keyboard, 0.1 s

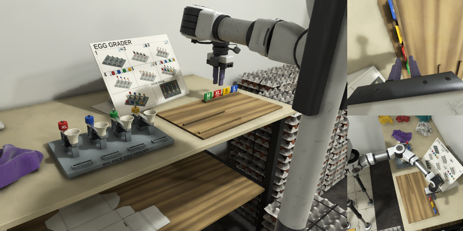R 197 336 1171, 0 100 0, 62 0 -78, 21. Base. Camera 423, 0 39 92, 100 -1 0

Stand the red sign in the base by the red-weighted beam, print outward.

> f3 s1
